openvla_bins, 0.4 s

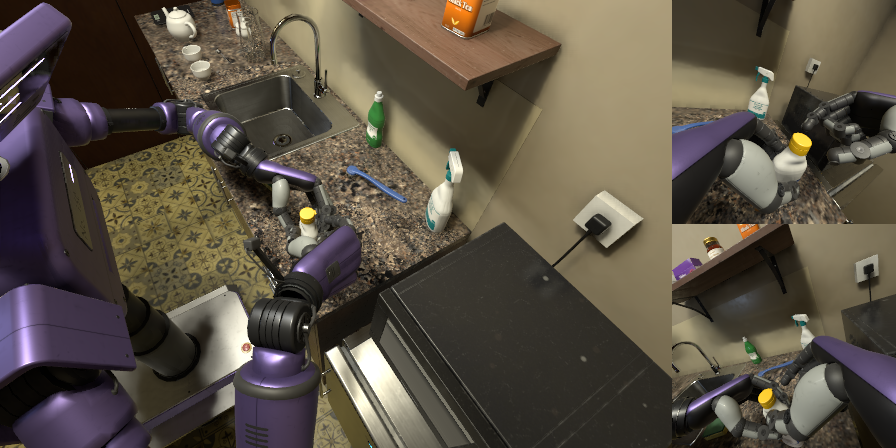R -56 7 875, -32 -30 90, 92 -31 23, 38, tips 26 38 217, 26 127 220, 11 76 130, -17 71 116, -37 68 105. L -73 28 988, 24 97 3, -96 24 -17, 38, tips 27 -47 217, 36 -112 219, 7 -113 219, -22 -110 213, -48 -112 191. Camera 938, 0 -58 -81

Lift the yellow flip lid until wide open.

126 126 132 128 128 128 53 128 131 128 128 127 128 128 128 128 128 128 128 128 128 128 128 128 128 128 128 128 36 128 128 128 128 128 128 128 128 128 128 128 128 128 128 128
